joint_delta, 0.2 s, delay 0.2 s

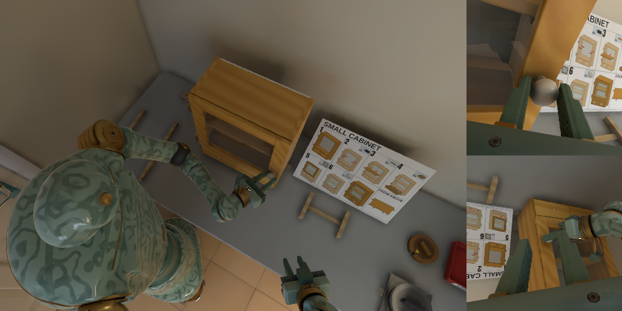R joints 66 34 -28 85 138 -128 0, 534 -191 329, 2 66 -75, -100 5 2, 30. L joints 41 11 -63 97 -7 -116 -56, 562 113 200, 88 44 -15, 46 -88 13, 30. Torso joints 358. Base. Camera 363 -218 1181, 8 41 -91, 98 -20 -1

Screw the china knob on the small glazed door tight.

R500500500501500500501500 L581534399501634408140497 B500500500
